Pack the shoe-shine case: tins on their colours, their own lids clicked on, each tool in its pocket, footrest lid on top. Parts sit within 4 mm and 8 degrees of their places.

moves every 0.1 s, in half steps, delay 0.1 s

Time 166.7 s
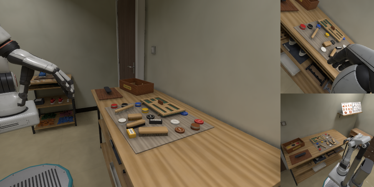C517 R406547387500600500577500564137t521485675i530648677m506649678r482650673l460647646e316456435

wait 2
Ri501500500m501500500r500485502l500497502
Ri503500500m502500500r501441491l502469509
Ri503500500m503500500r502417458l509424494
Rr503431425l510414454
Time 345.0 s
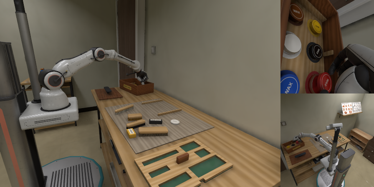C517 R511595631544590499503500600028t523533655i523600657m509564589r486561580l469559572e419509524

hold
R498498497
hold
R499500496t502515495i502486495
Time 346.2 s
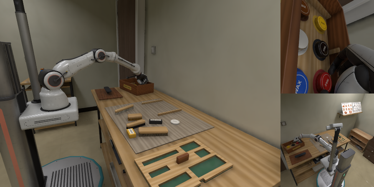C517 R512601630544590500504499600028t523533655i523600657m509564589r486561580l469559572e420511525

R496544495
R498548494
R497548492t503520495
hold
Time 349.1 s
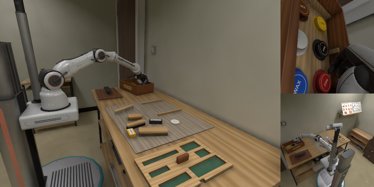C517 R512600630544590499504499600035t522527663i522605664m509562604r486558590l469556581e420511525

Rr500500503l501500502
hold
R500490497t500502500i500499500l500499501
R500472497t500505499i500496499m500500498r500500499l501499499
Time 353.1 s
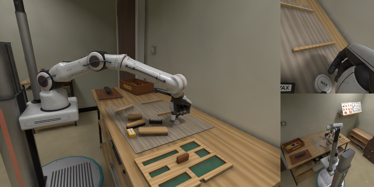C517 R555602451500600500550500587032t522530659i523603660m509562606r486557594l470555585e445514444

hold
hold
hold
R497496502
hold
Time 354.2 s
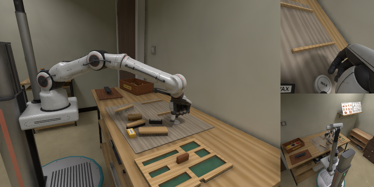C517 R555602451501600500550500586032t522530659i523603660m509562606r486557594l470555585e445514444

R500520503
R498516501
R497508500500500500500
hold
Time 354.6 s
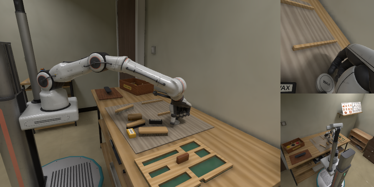C517 R556606451501600500550500586032t522530659i523603660m509562606r486557594l470555585e446516444

hold
Rt501503496i501497496
Rt501505496i501495496
hold
Rt500500501i500499500
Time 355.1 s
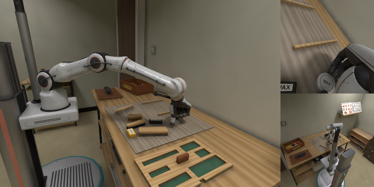C517 R556607451500600500550500586028t523532656i523601657m509562606r486557594l470555585e446516444

Rt499502501i500498500m500500497r500500497l500501498
Rt500503500i501497498m500500496r500500496l501501497
Rt501504497i501496498m500500496l501501497
Rm500500497r500501497l501500497
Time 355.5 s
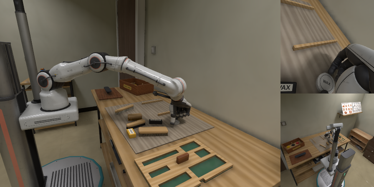C517 R556606451500600500550500586027t523532657i523600657m509562603r486557592l470556583e446516444

Rm500500497l500500498
R497496502t500505498i500495499m500500497r499501497l500500498
R492488513500498500500t500507498i500493498m500500497l500501498
R486476531500496500500t500508498i501493498m500500497r500501497l500501498
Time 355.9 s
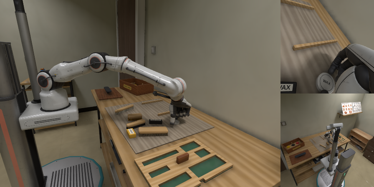C517 R556607451500600500550500586028t524532655i524600656m509562599r486558588l470556580e446516444

R474464562500494500500
R460458590500492500500t500509498i501491498m500501498r500501498l501500498
R453456608498492501500
R449456616498490501500t501510498i502490497m500501498r499501498l500500498
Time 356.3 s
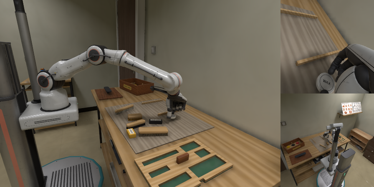C517 R550600464501600500547499589028t524532655i523600657m509562596r486559586l469557578e442505450

R449458616500490500500t501511497i502489496m500500498r500501498l500501498
R449460618501490502500
R449462618501490502500t501512496i502488495m500500498r500501498l501501498
R450464617501488502500
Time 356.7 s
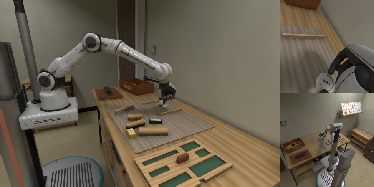C517 R540591490501600500540500592028t524532655i524600657m509563594r486560583l469558575e434490461

R449464618503488500500t500513496i502487495m500501497r499501498
R449466618503490500500
R449468618501490502500t500514496i502486495m500501498r500501498l500501499
R449470618501490502500
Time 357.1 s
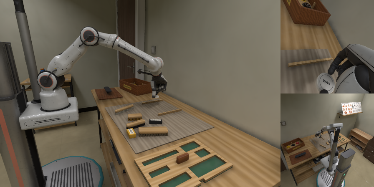C517 R529584516501600500533500595028t524532655i524600657m509564591r485560581l469559574e427482472

R449472618501490502500
R448472617503490500500
R447472620502490499500
R449474618502490499500
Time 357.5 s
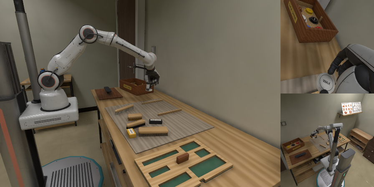C517 R518578543500600500525500597029t524532656i524600657m509564590r486561580l469560573e421479481

R449476618503488500500
R450480617503488500500
R450480620503490500500
R449482618502490499500
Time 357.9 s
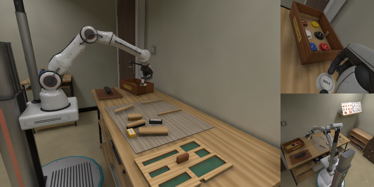C517 R506573569500600500517500599029t524532656i524600657m509564590r486561580l469560573e418479491

R448486617502490499500
R448488621503490500500
R450492620503490500500
R449498618503490500500
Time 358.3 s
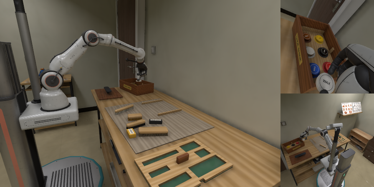C517 R495570596500600499509501600029t524532656i524600657m509564590r486561580l469560573e416484503

R447506620503490500500
R451514614503490498500
R457528602503490498500
R465542584503492500500
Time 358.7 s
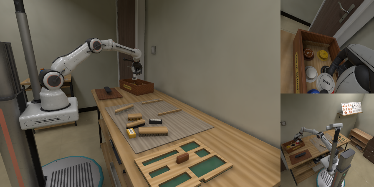C517 R484572623500600499501501600029t524532656i524600657m509564590r486561580l469560573e416496517

R478556557
R487566532504498499500
R496572511
R500574500
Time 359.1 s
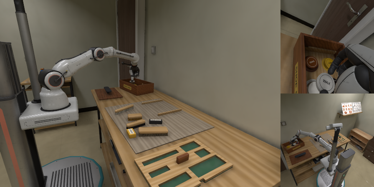C517 R478584637500600499497501600029t524532656i524600657m509564590r486561580l469560573e417509526

R504560495
R504534495
R502512496
hold
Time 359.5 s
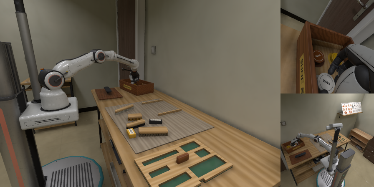C517 R478596638500600500497500600029t524532656i524600657m509564590r486561580l469560573e418512527

hold
hold
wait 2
R500498493
hold
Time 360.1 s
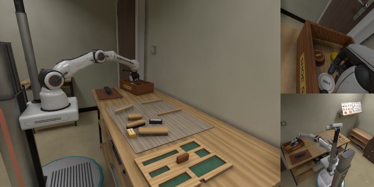C517 R478597637500600501497499600029t524532656i524600657m509564590r486561580l469560573e418512527

hold
hold
R500504497501498502500t500516495i502484494m500500499l500500499
R503510498t500519494i503481492
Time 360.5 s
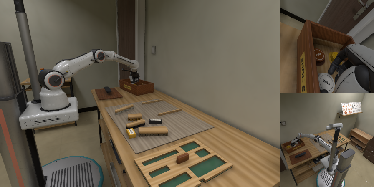C517 R478597637500600501497499600029t524532656i524600657m509564590r486561580l469560573e418512527

R503514498501500502500t500520494
R500512497t501520493r499500499
R499516496
R499520496
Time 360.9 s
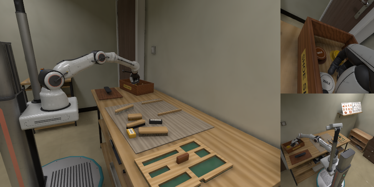C517 R479601637499600501496499600029t524532656i523600657m509564589r485561580l468560572e419514527

R498524497
R498536497
R499542496
R498546494
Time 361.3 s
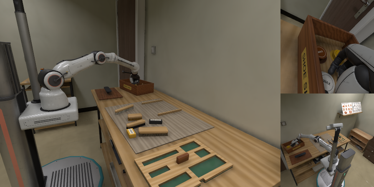C517 R479602637499600503496497600030t524531654i524599655m509564589r485561579l468560572e419515527

R498548494
R498546494
R498534494
R498522494
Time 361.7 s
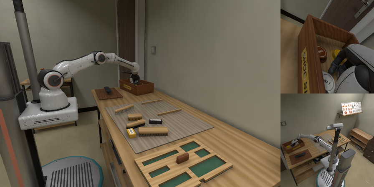C517 R479602637500600503496497600030t524531654i524600654m509564589r485561579l468560572e420516528

R498512494
R498502494
R498500494
hold
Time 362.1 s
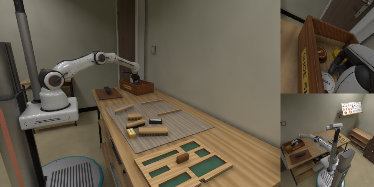C517 R479602637499600502496498600029t524532655i524600656m509564589r485561579l468560572e419515527

hold
Rt500511497i501490497
R498500497t500499500i500499500
R498498497t500499502i500501500
Rt499498503i500502502
R499496496t500497506i499503504
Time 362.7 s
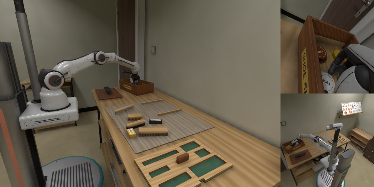C517 R479602637499600502496498600030t524531656i524600656m509564589r485561579l468560572e419515527

R498494497t500498505i499502505
R498492497t499498504i499502505
R499492498t499500501
R500494497t499501499
